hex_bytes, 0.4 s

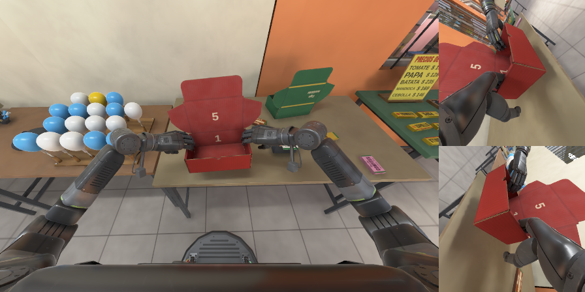R 149 475 386, -6 91 41, -95 -19 26, 54, tips 15 24 124, 23 90 125, 6 96 128, -9 103 121, -28 76 109. L -158 494 374, 10 91 41, -96 19 -20, 54, tips 15 -22 125, 23 -89 125, 5 -92 128, -11 -95 122, -29 -88 108. Base. Head 0 50. Camera 633, 0 78 63, 100 0 0

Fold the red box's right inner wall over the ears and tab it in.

8638BC8397CA7E371FD0180785A7E68017DA7F97FD7F47FE8068377FD7FB7F280081E6F98138397B68BCBAC8008178007FB82D7EC80583A7DE8018537DB805811806800800800800800
